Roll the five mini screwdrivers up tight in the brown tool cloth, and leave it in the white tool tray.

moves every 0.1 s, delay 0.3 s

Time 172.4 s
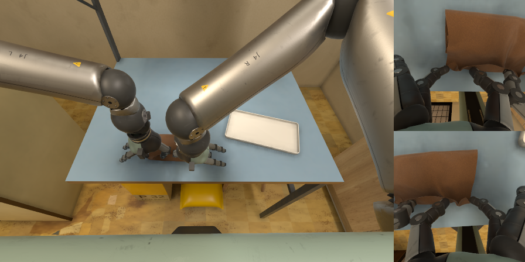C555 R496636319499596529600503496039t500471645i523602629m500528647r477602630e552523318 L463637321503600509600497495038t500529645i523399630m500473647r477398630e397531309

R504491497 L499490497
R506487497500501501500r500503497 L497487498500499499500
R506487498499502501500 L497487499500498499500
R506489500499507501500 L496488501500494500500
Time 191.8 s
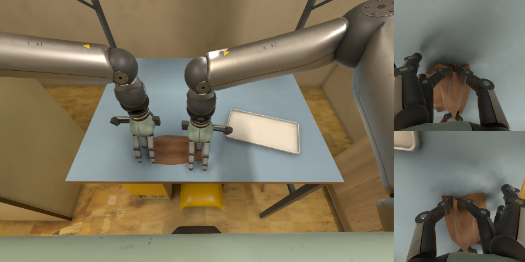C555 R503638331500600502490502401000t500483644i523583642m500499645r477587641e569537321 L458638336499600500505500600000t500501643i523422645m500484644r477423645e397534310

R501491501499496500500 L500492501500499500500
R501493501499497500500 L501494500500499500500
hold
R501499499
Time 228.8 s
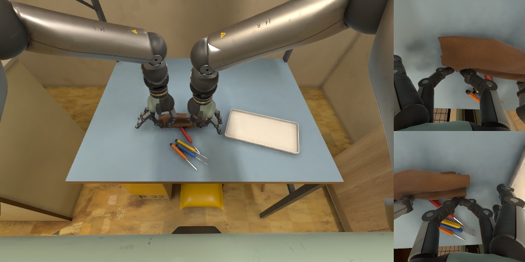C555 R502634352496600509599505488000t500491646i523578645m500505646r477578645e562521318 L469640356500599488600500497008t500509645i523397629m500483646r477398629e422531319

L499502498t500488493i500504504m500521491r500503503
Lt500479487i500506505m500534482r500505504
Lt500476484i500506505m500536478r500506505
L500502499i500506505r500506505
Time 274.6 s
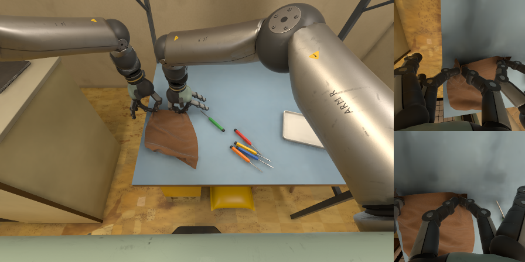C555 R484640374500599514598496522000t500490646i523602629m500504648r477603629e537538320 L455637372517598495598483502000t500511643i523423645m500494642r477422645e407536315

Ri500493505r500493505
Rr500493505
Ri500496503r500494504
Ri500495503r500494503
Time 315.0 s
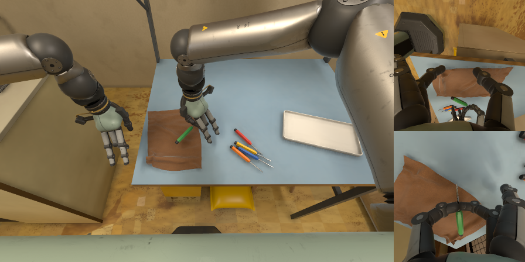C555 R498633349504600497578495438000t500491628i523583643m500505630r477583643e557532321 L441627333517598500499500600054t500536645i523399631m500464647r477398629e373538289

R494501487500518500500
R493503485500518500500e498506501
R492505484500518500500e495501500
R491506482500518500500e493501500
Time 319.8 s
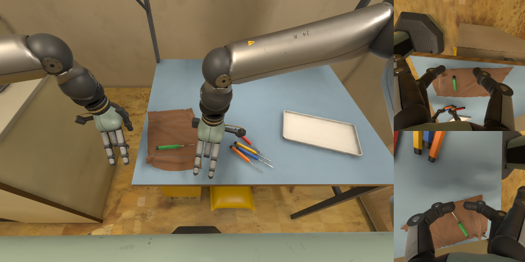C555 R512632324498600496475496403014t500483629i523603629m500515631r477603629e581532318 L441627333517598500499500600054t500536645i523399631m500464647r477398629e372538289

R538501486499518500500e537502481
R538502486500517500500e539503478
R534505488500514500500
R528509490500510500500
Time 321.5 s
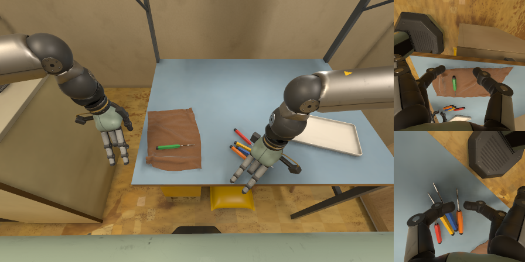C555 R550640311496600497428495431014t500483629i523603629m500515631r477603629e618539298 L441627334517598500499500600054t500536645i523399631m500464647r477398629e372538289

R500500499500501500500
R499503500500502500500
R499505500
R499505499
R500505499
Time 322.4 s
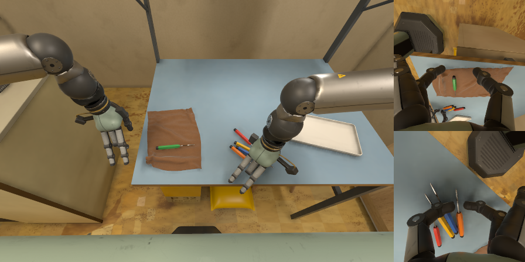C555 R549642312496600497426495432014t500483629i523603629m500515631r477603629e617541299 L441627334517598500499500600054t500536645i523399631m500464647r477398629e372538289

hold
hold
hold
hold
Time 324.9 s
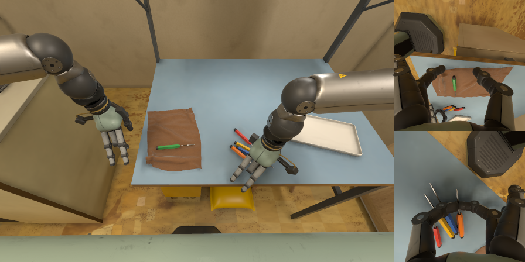C555 R549642312496600496426494433000t500491629i523592638m500505631r477591639e618541299 L441627334517598500499500600054t500536645i523399631m500464647r477398629e372538289

R482486507500488499500i500496502
R476489509499484499500
R472492510499482499500e468489521
R470493511499481500500i500499500e463480519
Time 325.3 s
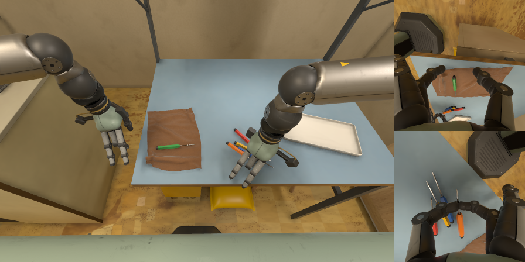C555 R546636313497600496431495428000t500491629i523586642m500505631r477590639e615537301 L441627334517598500499500600054t500536645i523399631m500464647r477398629e372538290

R469496512499481500500e460481518
R468499513499482499500e459491518
R466500513499482499500e459498517
R466500514499482500500e459499514
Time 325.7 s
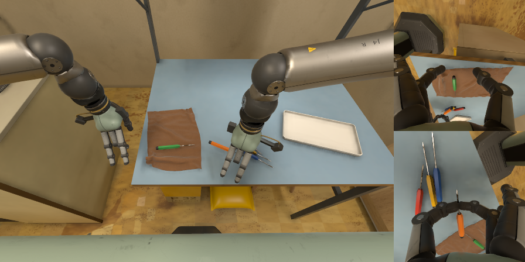C555 R533632318500600494456494411000t500491629i523583643m500505631r477587642e601531309 L441627333517598500499500600054t500536645i523399631m500464647r477398629e372538289

R466500514500482500500
R466501513500481500500
R466501512499481500500
R467501513499482500500
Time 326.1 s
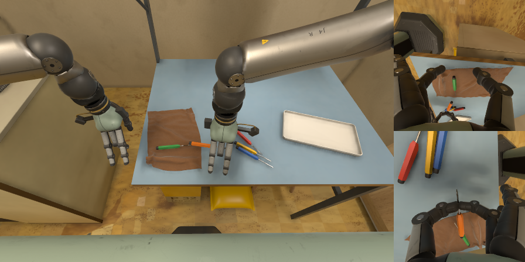C555 R518632325503600492482493402000t500491629i523582643m500505631r477586642e584528316 L441627333517598500499500600054t500536645i523399631m500464647r477398629e372538289

R469503513500488500500
R472505511501495500500
R474507510
R475509510
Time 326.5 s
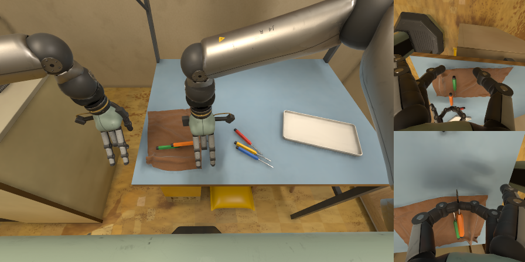C555 R503633331506599492509491401000t500491629i523582643m500505631r477586642e566528320 L441627333517598500499500600054t500536645i523399631m500464647r477398629e373538289

R482509507
R490509504
R497505501
R500501500
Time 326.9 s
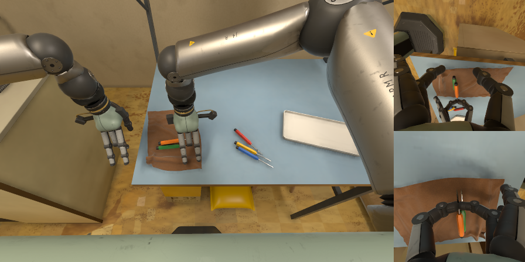C555 R492637336507599492511492401000t500491629i523582643m500505631r477586642e552532321 L441627333517598500499500600054t500536645i523399631m500464647r477398629e373538289

hold
hold
hold
hold
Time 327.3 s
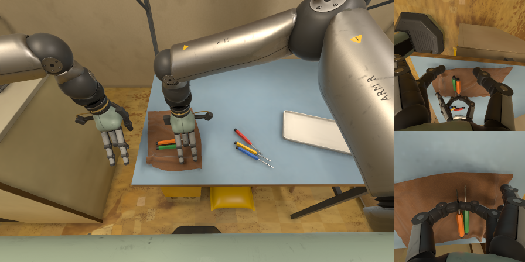C555 R490639337506600493511492401000t500491629i523582643m500505631r477586642e549534321 L441627333517598500499500600054t500536645i523399631m500464647r477398629e373538289

hold
R502499498
hold
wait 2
R501501500499499499500
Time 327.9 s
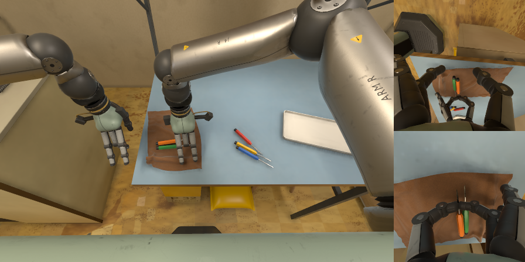C555 R490639337506600493511492401000t500491629i523582643m500505631r477586642e549534321 L441627333517598500499500600054t500536645i523399631m500464647r477398629e373538289

R501503500498499499500
R501504499
R501504499499500499500
hold
hold
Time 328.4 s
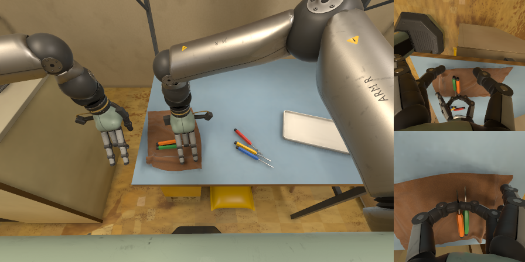C555 R490639337507599491512490401000t500491629i523582643m500505631r477586642e548534321 L441627333517598500499500600054t500536645i523399631m500464647r477398629e373538289

hold
Rt500502499m500497498r500503498
Rt500500499m500499500r500501500
Rt500499500m500501500
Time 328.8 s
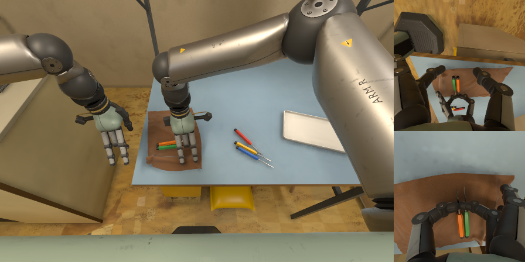C555 R490641337508599490512489401000t500491629i523582643m500505631r477586642e547535321 L441627333517598500499500600054t500536645i523399631m500464647r477398629e373538289

hold
Rt500498500m500502500
Rt500498500i500503499m500503500r500501499
Rt500494500i500511494m500507500r500509494
Rt500494500i500515491m500508500r500511492
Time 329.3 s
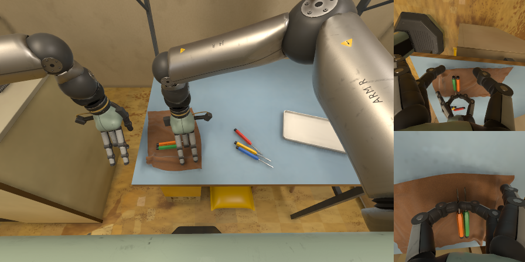C555 R490641337508599490512489401000t500490629i523582643m500505631r477587641e547535321 L441627333517598500499500600054t500536645i523399631m500464647r477398629e373538289

Ri500513491
Rt500498500i500510492r500508493
Rr500507494
Ri500506494r500507494
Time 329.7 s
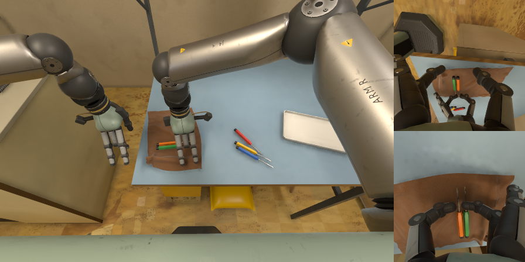C555 R490641337508599490512489401009t500485629i523594636m500512631r477595636e547535321 L441627333517598500499500600054t500536645i523399631m500464647r477398629e373538289

Rr500507494
Ri500504496r500504496
R501498499i500504496r500502498
hold
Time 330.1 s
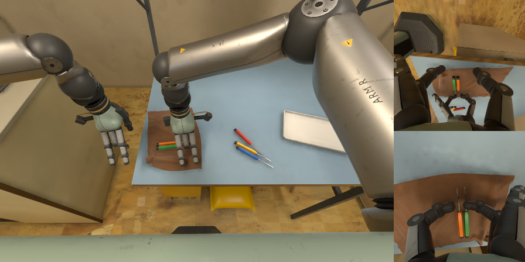C555 R490641337508599490512489401013t500484629i523598633m500514631r477600632e547535321 L441627333517598500499500600054t500536645i523399631m500464647r477398629e373538289

R501496499i500506494e497496499
R501494499
R501491499
R502488499i500504496
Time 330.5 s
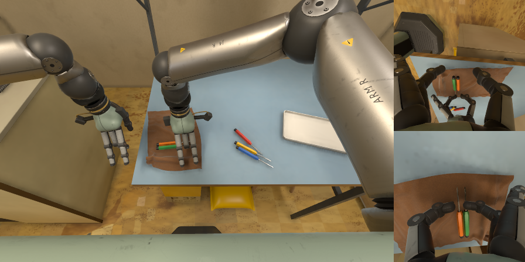C555 R490640337508599490512489401013t500484629i523598633m500514631r477602629e547535321 L441627333517598500499500600054t500536645i523399631m500464647r477398629e373538289

R506485498500501500500
R513485495500504500500
R523486492501508501500
R533489489501512501500
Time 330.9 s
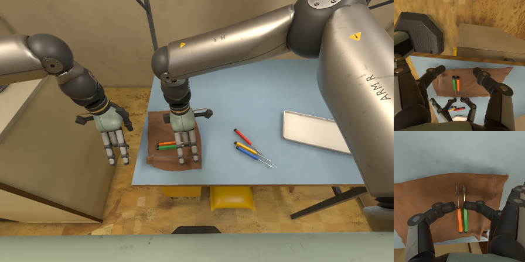C555 R491636337508599490512489401013t500484629i523599632m500514631r477602629e547532320 L441628333517598500499500600054t500536645i523399631m500464647r477398629e373538289

R541492486501515501500i500504496
R547497484501516501500
R551499483501517501500e556500491
R552500482501517501500e557499486
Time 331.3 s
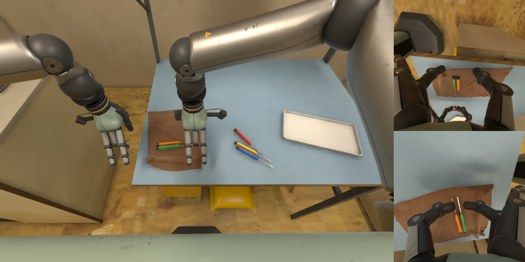C555 R502631333506599491498491400013t500484629i523598633m500514631r477602629e560529320 L441627333517598500499500600054t500536645i523399631m500464647r477398629e373538289

R552500482502517501500i500504496
R552501482502517501500
R552502482501517501500
R552502483501517501500
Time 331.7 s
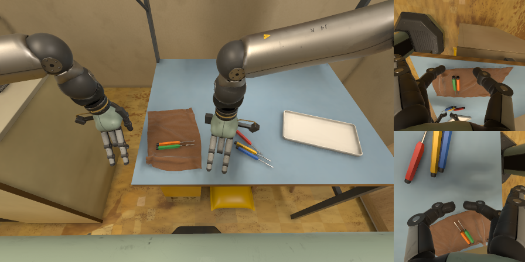C555 R523630326502600492473493404013t500484629i523598633m500514631r477602629e584528316 L441627333517598500499500600054t500536645i523399631m500464647r477398629e372538289

R545505485501515501500i500504496e544506470
R533510488501510500500i500506494
R525514491500506500500
R522516492500505500500
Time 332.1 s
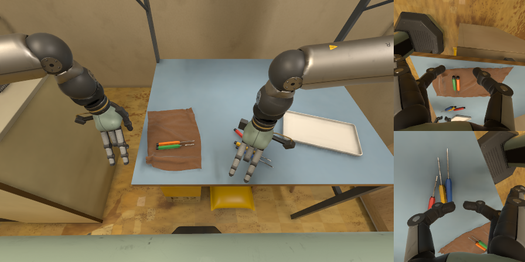C555 R545632319498600495449494414013t500484629i523598633m500514631r477602629e609531304 L441627333517598500499500600054t500536645i523399631m500464647r477398629e372538289

R517512494500504500500i500504496
R509506496
hold
hold
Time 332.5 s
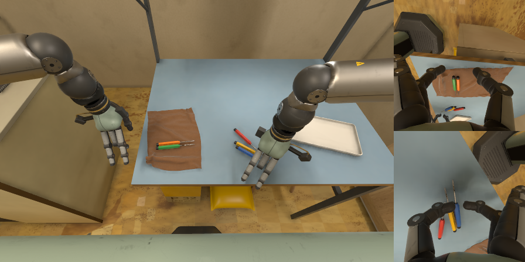C555 R556638315497600496441494420013t500484629i523599632m500514631r477602629e620535295 L441627334517598500499500600054t500536645i523399631m500464647r477398629e372538289

hold
Ri500504496
hold
R499499500
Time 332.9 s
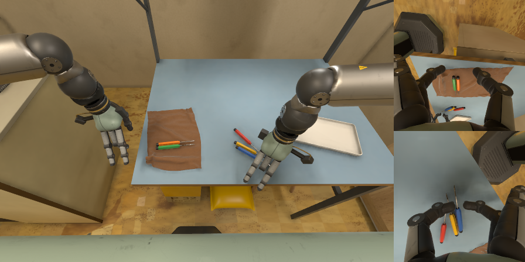C555 R557639315497600495440494420013t500484629i523598633m500514631r477602629e622537294 L441627334517598500499500600054t500536645i523399631m500464647r477398629e372538289

hold
Ri500504496
hold
hold
R501500499
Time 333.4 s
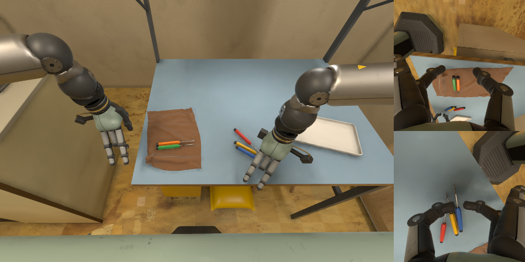C555 R557639315497600495440494420013t500484629i523598633m500514631r477602629e621536294 L441627334517598500499500600054t500536645i523399631m500464647r477398629e372538289

R502502499501499500500i500506494
R502503498501498500500
R502503498500497500500i500504496
R502503499i500504496
R501503499500499500500
R500504499i500504496
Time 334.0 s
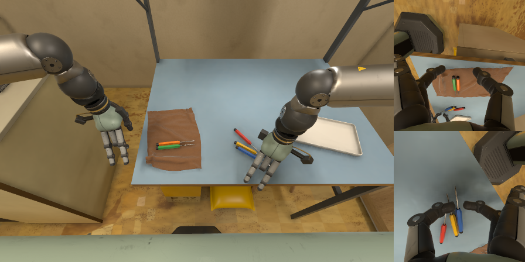C555 R557639315497600496441495420013t500484629i523598633m500514631r477602629e622537294 L441627334517598500499500600054t500536645i523399631m500464647r477398629e372538289

R500504499
R500504499
R500504499
R500504499i500504496
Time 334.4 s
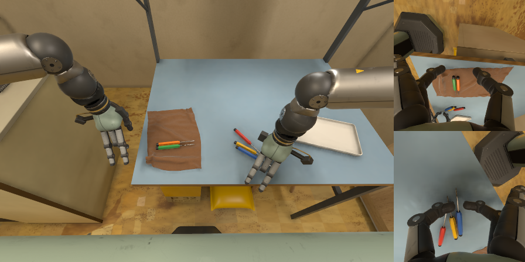C555 R558641315497600496443495418013t500484629i523598633m500514631r477602629e622538294 L441627334517598500499500600054t500536645i523399631m500464647r477398629e372538289

R500504500
R500499499
hold
Ri500504496
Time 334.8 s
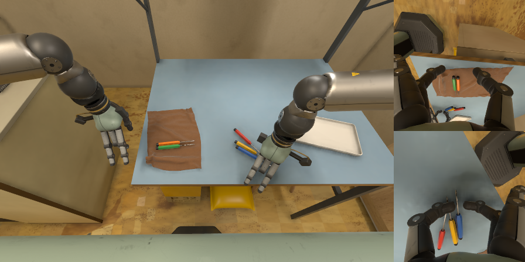C555 R558643315497600496443495418013t500484629i523598633m500514631r477602629e622539294 L441627334517598500499500600054t500536645i523399631m500464647r477398629e372538289

hold
hold
hold
Rt500502500i500505496m500497500
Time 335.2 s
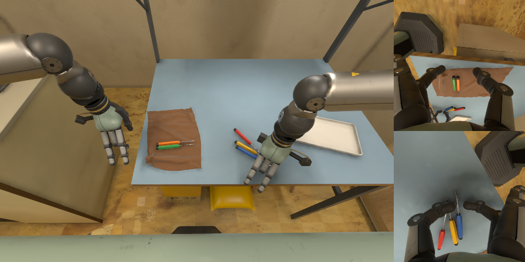C555 R558643315497600496443495418013t500484629i523598633m500514631r477602629e622539294 L441627334517598500499500600054t500536645i523399631m500464647r477398629e372538290

Rt500505500m500494500
hold
Rt500505500m500494499
Rt500504500m500494499
Rt500504500
Rt500504500m500497500
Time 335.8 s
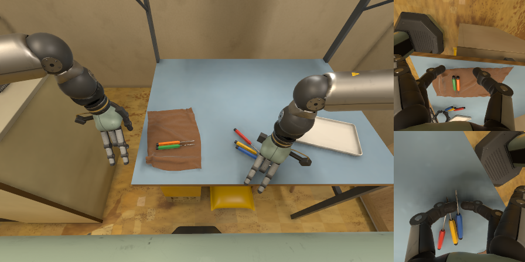C555 R558643315497600496443495418004t500488629i523601631m500509631r477602629e622539294 L441627334517598500499500600054t500536645i523399631m500464647r477398629e372538289

Rt500502500m500499500
Rt500501499m500496498r500499501
Rt500501498i500497503m500494496r500494505
Ri500494505
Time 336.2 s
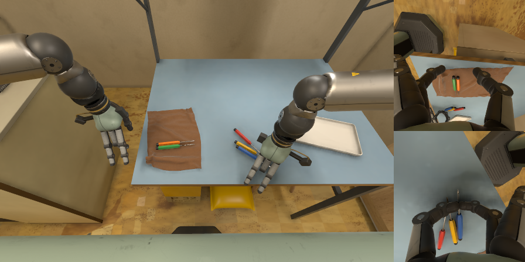C555 R558643315497600496443495418000t500491629i523602630m500506631r477602629e622539294 L441627334517598500499500600054t500536645i523399631m500464647r477398629e372538289

Rt500503498i500492506m500494496r500494505
R500499499i500493505r500494505
R500495499i500494505m500494497r500494505
R500491500i500493504r500493505
